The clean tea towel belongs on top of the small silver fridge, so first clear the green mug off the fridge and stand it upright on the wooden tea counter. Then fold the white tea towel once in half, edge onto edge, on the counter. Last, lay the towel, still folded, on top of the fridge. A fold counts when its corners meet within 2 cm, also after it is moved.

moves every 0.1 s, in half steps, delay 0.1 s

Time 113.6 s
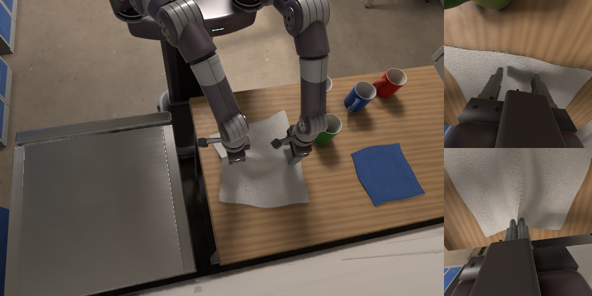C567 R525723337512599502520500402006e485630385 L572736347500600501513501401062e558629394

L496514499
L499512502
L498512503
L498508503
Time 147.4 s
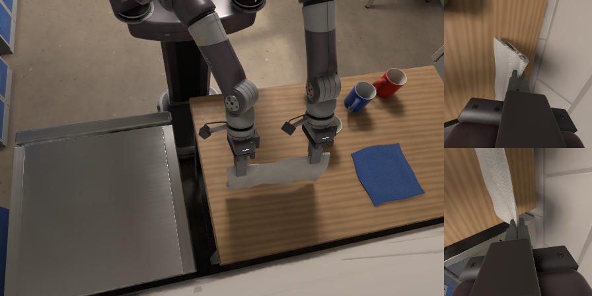C567 R525691314509587451516450415006e482612393 L576694324515587453510451413002e552603407

hold
hold
hold
hold
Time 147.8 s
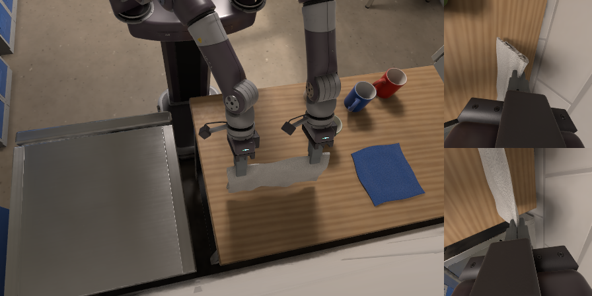C567 R525691314509587451516450415006e482612393 L576694324515587453510451413002e552603407

hold
hold
hold
hold
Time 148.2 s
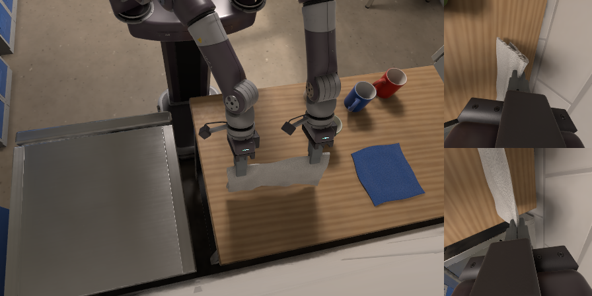C567 R525691314509587451516450415006e482612393 L576694324515587453510451413002e552603407

hold
hold
hold
hold
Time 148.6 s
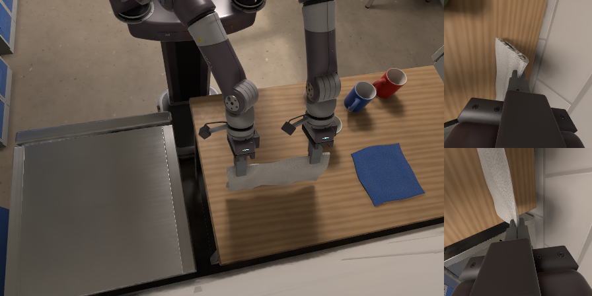C567 R525691314509587451516450415006e482612393 L576694324515587453510451413002e552603407

hold
hold
hold
hold
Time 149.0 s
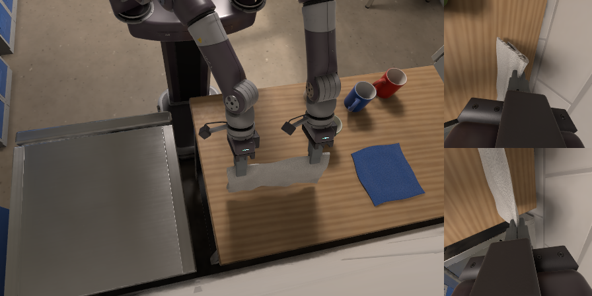C567 R525691314509587451516450415006e482612393 L576694324515587453510451413002e552603407

hold
hold
hold
hold
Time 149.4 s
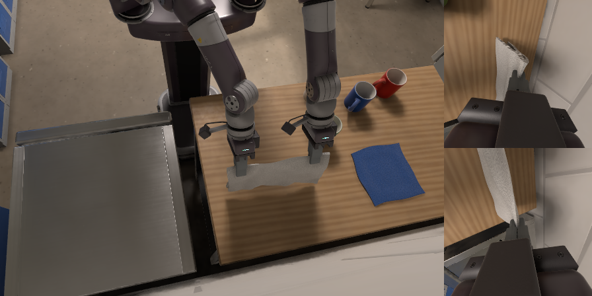C567 R525691314509587451516450415006e482612393 L576694324515587453510451413002e552603407

hold
hold
hold
hold
hold
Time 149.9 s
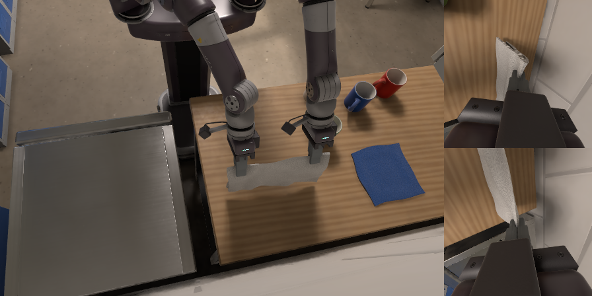C567 R525691314509587451516450415006e482612393 L576694324515587453510451413002e552603407

hold
hold
R495508514503500502500 L495506514502502501500
R493522527508498503500 L493516527505502503500
R491532540510498503500 L492528536511502505500
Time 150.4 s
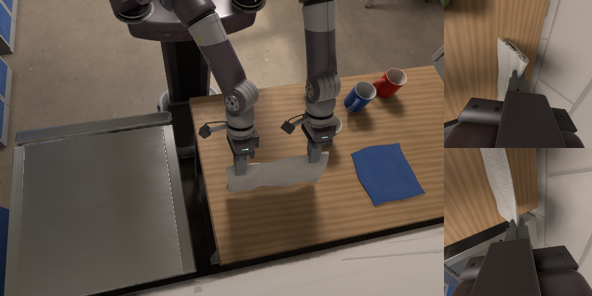C567 R524694316509588454517453414006e483612393 L576696326513588454510453412002e552603407

R489540546513500502500 L489540543514502505500
R488546548515500503500 L488548548514502505500
R487550550513500502500 L490548549511502505500
R488550551512500501500 L490550549510500507500
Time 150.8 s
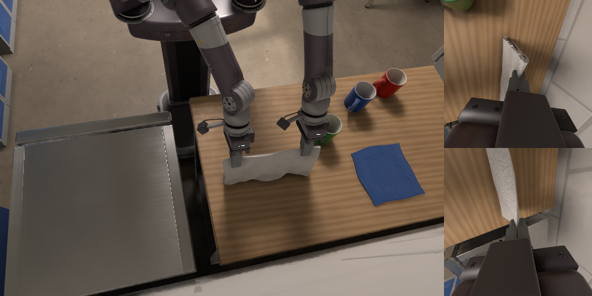C567 R523703325507592462518461410006e483612394 L574705335510592462510461408002e553604407

R488550551510500503500 L490552549508500506500
R487552550510500503500 L488552548508502506500
R487552550509500501500 L487552550509502504500
R487550550509500501500 L487552550509502504500
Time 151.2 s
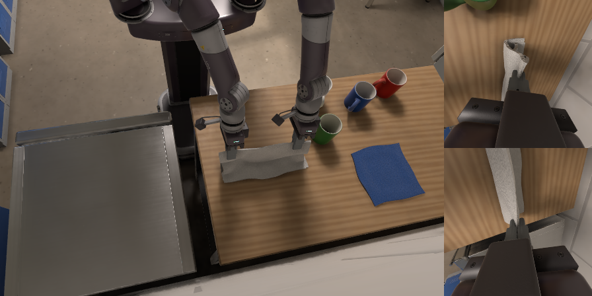C567 R521715335506595469519468407006e485613394 L572717345505595468511468406002e555607406

R487548550509500501500 L488548548508500506500
R488544548507500500500 L489544546507500505500
R489538546506500502500 L489538543505502503500
R489532543504500501500 L490532542503500502500
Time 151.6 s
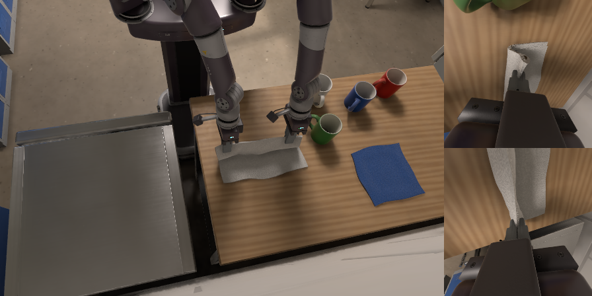C567 R518725346505596474519473405006e487616395 L570728355502596474511474404002e557611405

R490528542504500501500 L490530542503500502500
R491526540504500501500 L489528539
R489526539 L491524537503500502500
R490520532503500500500 L491520533
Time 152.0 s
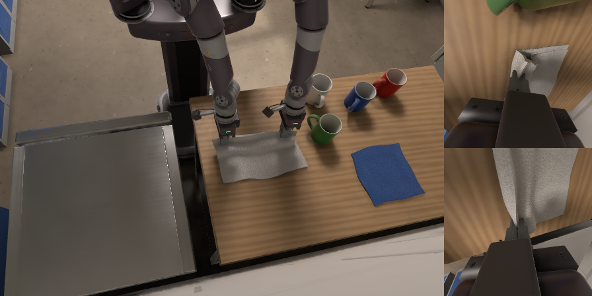C567 R517732354504597477519476405006e489618396 L569734364501597476511476404002e558614406

R491516526 L491522530
R497510515 L497516515
hold
hold
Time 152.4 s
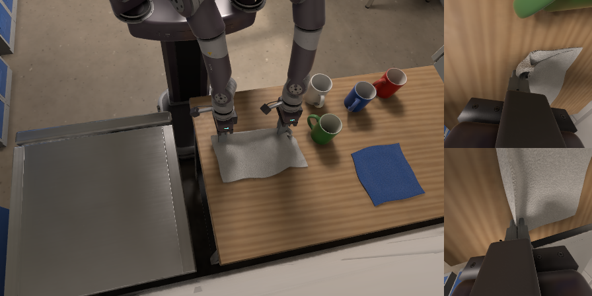C567 R516735358504597478519477404006e490619397 L568738368500597477512477403003e558617409

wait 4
R496496502
hold
hold
hold
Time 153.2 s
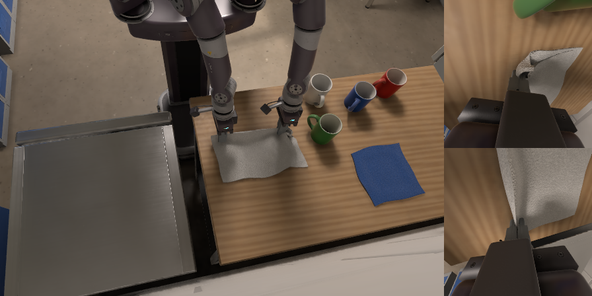C567 R516735358504597478519477404006e490618397 L568737368500597477512477403003e558617409

L497496500499502502515
L496494499495502504532
L496498502
L498500503496500499515
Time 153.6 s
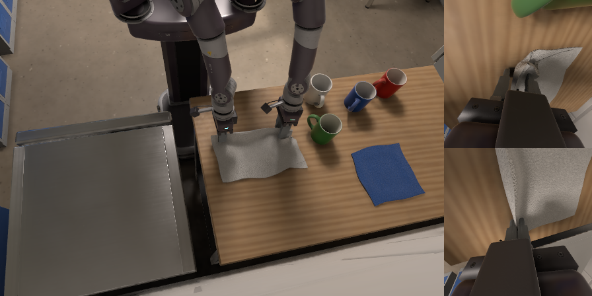C567 R516735358504597478519477404006e490618397 L568737368498597475511475404035e558618410

hold
hold
hold
hold
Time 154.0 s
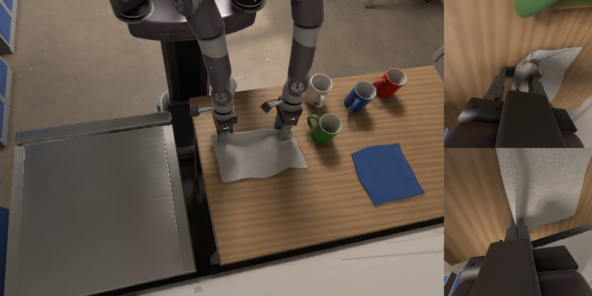C567 R516735358504597478519477404006e490618397 L568737368499596474511474404050e557619412

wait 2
L509498501
L519496501
L520498502
L517498504500500500493
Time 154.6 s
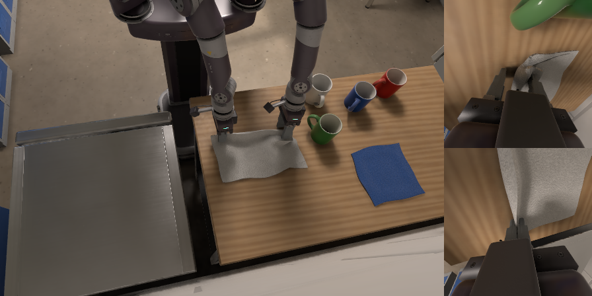C567 R516735358504597478519477404006e490618397 L571737368499596474511474404050e559619412

L509500501
L501500498500500500490
L498500496
L498500496498500499489
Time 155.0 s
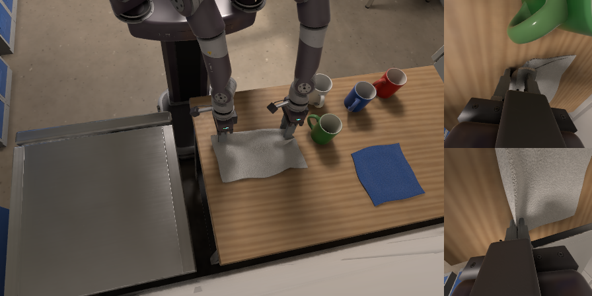C567 R516735358504597478519477404006e490618397 L573738367498597474511474404033e561619411

L500500497
L498498499500500500490
L499498502500500500490
L498498503500500500493
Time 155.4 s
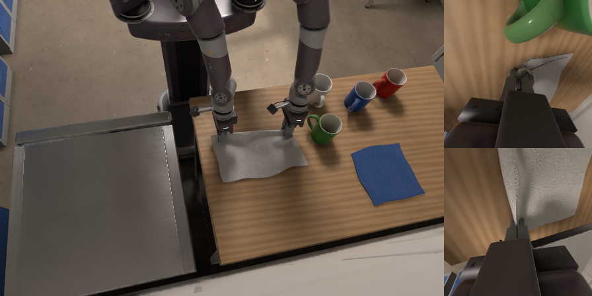C567 R516735359504597478519477404006e490618397 L573738367498596473511474404014e561619411

L498498506500500500493
L497500508500500500494
L497502508500500500494
L498504506503498500495
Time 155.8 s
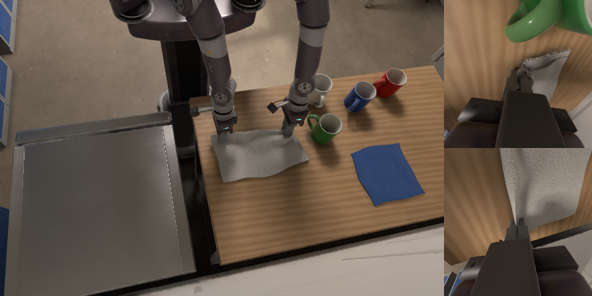C567 R516735359504597478519477404006e490618397 L573737367499596472511473404010e560619413

L498504506
hold
hold
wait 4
R497496508 L496492512
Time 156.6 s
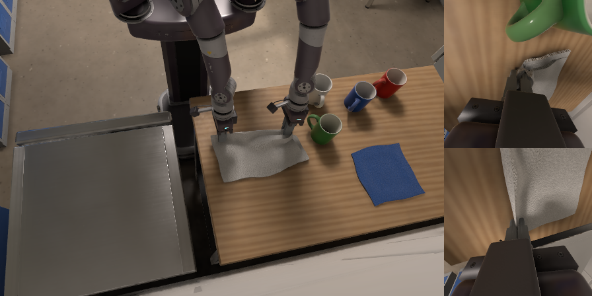C567 R516735359504597478519477404006e490619397 L573737367499596473511473404010e560619412

R495494514 L497482522
R495494521e504490505 L495482531
R494496523e505492503 L493482534500500500500
R493498520e504492505 L493486534
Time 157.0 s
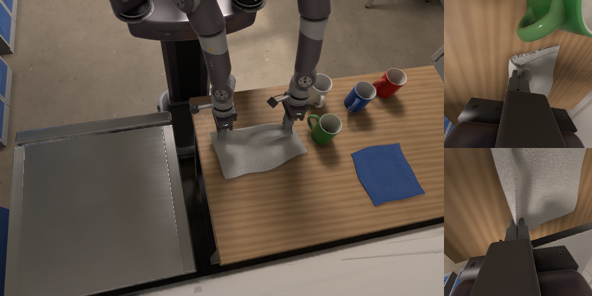C567 R516734361504597478519477404006e491617398 L572733372499596474512474404003e560615415

R493498517e502496504 L495492531
L496496519
hold
hold
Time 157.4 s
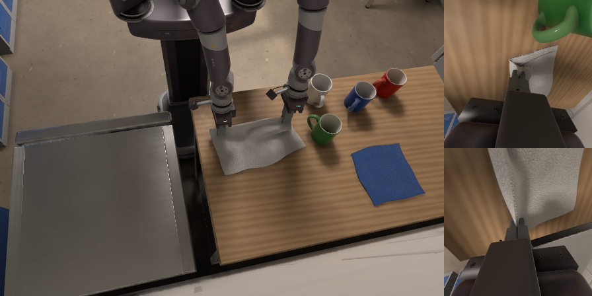C567 R515734364504597478519477404006e491616399 L572732377499596473512474404003e559613420

hold
hold
R498478499500498500500 L500482497503498500500
R499458492498496499500 L503466490504494501500
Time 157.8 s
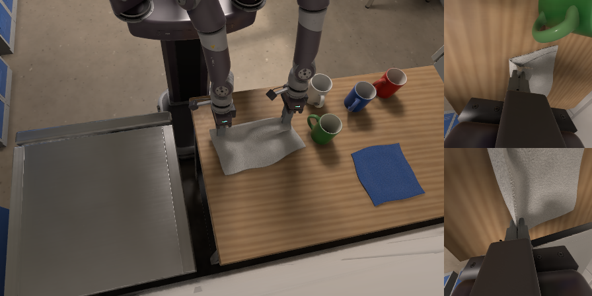C567 R515734364504597478519477404006e491616399 L572732377499597474512474404003e559613420

R499448484 L502454484503496500500
R501444481 L501446481503500500500
R502440477 L505440476501500498500
R504440471500502500500 L506440470500500497500
